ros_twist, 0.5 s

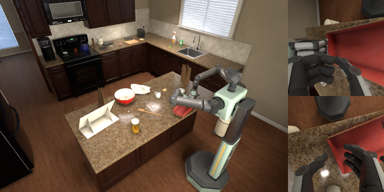R 486 -99 1011, -5 4 -100, 18 98 3, 40, tips 0 -29 145, 23 28 147, 0 28 147, -23 28 146. L 510 11 1034, -7 -69 -72, 8 72 -69, 0, tips 0 1 145, 23 -11 108, 0 -11 108, -23 -11 108. Base. Camera -435 1450 2303, 63 -51 -59, -63 -78 0

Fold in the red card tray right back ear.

right_twist: {linear: {x: 0.023, y: 0.043, z: 0.007}, angular: {x: 0.20, y: 0.23, z: -1.30}}
right_gripper: {position: 0.040}
right_thumb: {thumb_x: 0.000, thumb_y: 0.000, thumb_z: 0.000}
right_index: {index_x: 0.000, index_y: 0.000, index_z: 0.000}
right_middle: {middle_x: 0.000, middle_y: 0.000, middle_z: 0.000}
right_ring: {ring_x: 0.000, ring_y: 0.000, ring_z: 0.000}
left_twist: {linear: {x: -0.116, y: 0.112, z: 0.020}, angular: {x: 0.03, y: -0.01, z: 0.19}}
left_gripper: {position: 0.000}
left_thumb: {thumb_x: 0.000, thumb_y: -0.002, thumb_z: -0.001}
left_index: {index_x: 0.000, index_y: 0.000, index_z: 0.000}
left_middle: {middle_x: 0.000, middle_y: 0.000, middle_z: 0.000}
left_ring: {ring_x: 0.000, ring_y: 0.000, ring_z: 0.000}
cmd_vel: {linear: {x: 0.000, y: 0.000}, angular: {z: 0.000}}
